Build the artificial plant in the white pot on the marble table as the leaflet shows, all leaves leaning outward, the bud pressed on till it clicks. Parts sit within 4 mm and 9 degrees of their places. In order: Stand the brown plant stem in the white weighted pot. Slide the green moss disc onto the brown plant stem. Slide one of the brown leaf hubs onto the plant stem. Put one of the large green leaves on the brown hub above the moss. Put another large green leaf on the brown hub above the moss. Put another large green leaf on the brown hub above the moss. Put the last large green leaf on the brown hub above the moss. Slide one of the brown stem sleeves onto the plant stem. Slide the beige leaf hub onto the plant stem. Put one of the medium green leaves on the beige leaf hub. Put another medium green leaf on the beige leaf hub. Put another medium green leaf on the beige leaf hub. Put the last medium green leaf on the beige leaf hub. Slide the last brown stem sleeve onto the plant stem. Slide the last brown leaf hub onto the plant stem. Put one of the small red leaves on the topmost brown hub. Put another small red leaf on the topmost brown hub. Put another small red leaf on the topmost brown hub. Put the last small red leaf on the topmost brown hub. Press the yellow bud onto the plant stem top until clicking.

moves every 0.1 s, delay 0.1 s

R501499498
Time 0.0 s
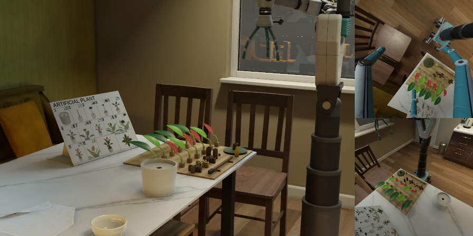C512 R606562881500600500460500408175t500404700i583548700m417548700e689505906

B502503503
B506510511
B511520522
R496498495 B516531534
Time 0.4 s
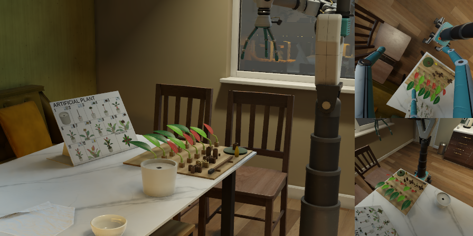C512 R600562878499600499463499407175t500404700i583548700m417548700e681504904

B521541544
B525549552
B527555558
B529558563
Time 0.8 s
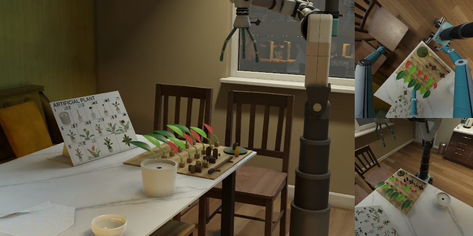C512 R572562856500600500475500403175t500404700i583548700m417548700e653503896

B530560566
B530560566
B529558564
B527554561
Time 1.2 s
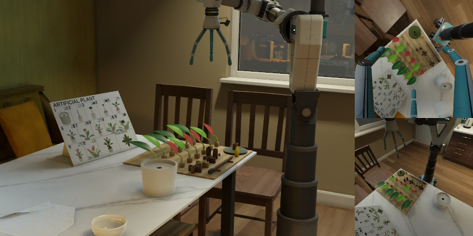C512 R530562814500600500496500400175t500404700i583548700m417548700e598504868

B524549555
B521542547
B518533537
B513523526
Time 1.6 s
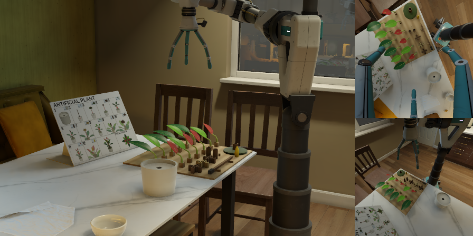C512 R509562782500600500510500401175t500404700i583548700m417548700e570505846

B507513515
hold
hold
hold
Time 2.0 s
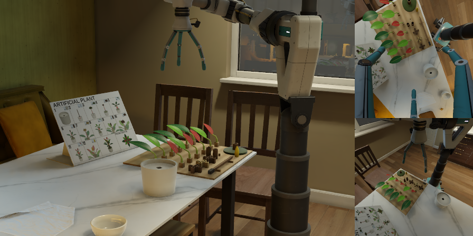C512 R506562777500600500513500401175t500404700i583548700m417548700e565506842

hold
hold
hold
hold
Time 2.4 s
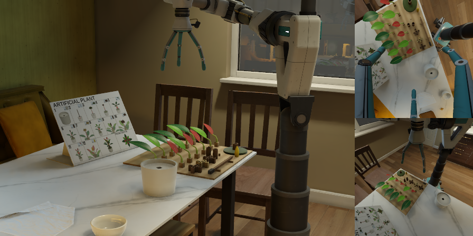C512 R506562777500600500513500401175t500404700i583548700m417548700e564505841

hold
hold
hold
R506508499t500502500i498499500m502499500
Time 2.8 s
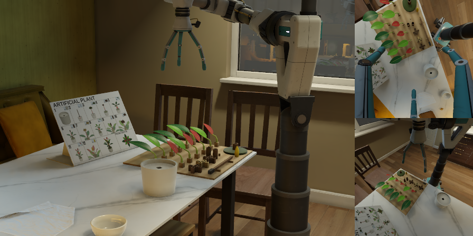C512 R506562776500600500513500401175t500404700i583548700m417548700e564505841

R511519498500498500500t500508500i493496500m507496500
R519534497500495500500t500512500i490494500m510494500
R524544497500491500500t500511500i490494500m510494500
R529554497500487500500t500511500i491495500m510495500
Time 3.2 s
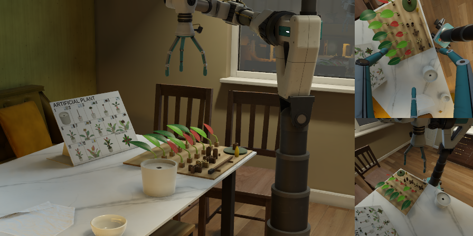C512 R510570776500600500516500401159t500414700i574543700m426543700e566508842

R532559497500484500500t500511500i490495500m510495500
R534562496500481500500t500511500i491495500m509495500
R535562495500480500500t500511500i491495500m509494500
R536561495500480500500t500511500i491494500m509494500
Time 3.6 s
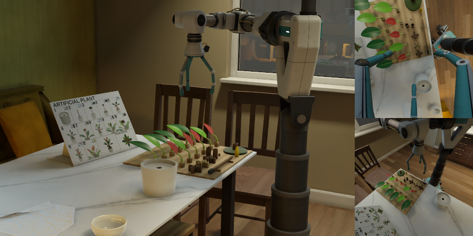C512 R520590776500600500535500406131t500428700i562536700m438536700e573518845

R537561495500479500500t500511500i491494500m510494500
R538560496500478501500t500511500i490494500m510495500e527517505
R539560496500477501500t500511500i490495500m510494500e522510504
R537560496500476500500t500511500i490495500m510494500e515505503
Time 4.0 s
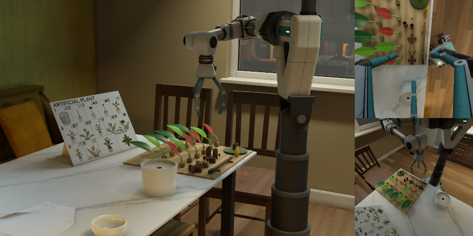C512 R532612775500600500557500418103t500443700i551529700m450529700e580524847

R534561496500476500500t500512500i490494500m510494500e504503501
R529563497500476500500t500512500i490494500m510494500e493502499
R525565497500477500500t500512500i490494500m510494500e482503497
R521562497500479500500t500512500i489494500m511494500e475506494
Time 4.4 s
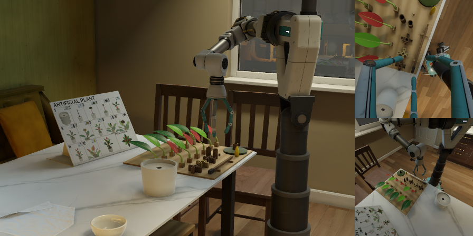C512 R543633774500600500578500437074t500458700i538522700m462522700e580525847

R517557497500483500500t500512500i489494500m511494500e474512493
R513546498499489500500t500513500i489494500m511494500
R509535498t500511500i489494500m511494500
R506520498500498500500t500506500i495497500m505497500
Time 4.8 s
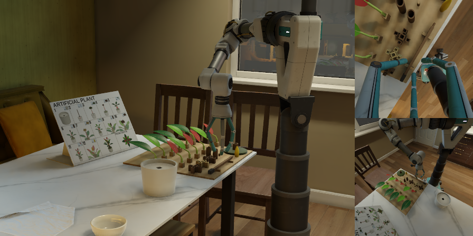C512 R548652774500600500588500453043t500474700i525515700m476514700e570529844

Rt500503500i495497500m504497500
Rt500506498i493496498m507496498
Rt500501500i498498500m502499500
Rt500499500
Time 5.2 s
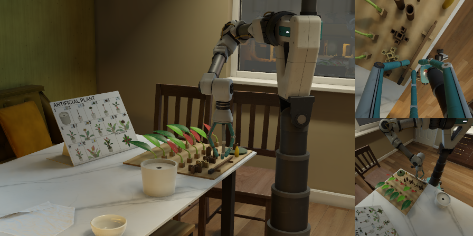C512 R549656773500600500589500454025t500481699i517510699m484509699e566531843

Ri502501501
hold
hold
R502498498
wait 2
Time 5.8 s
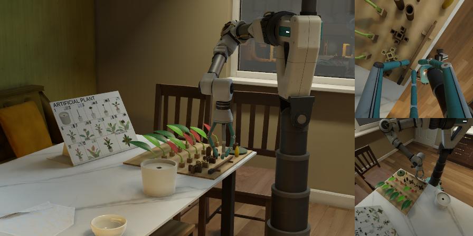C512 R549656773500600500589500454029t500479699i518510700m482510700e566531843

hold
R501505499
R501512499
R500519499
R500522499500500501500
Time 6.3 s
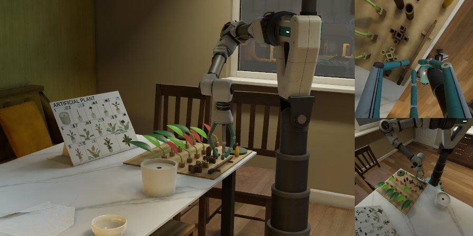C512 R549658773500600500589500454029t500479699i518510700m482510700e564532842

R500520499
R501516499
hold
hold
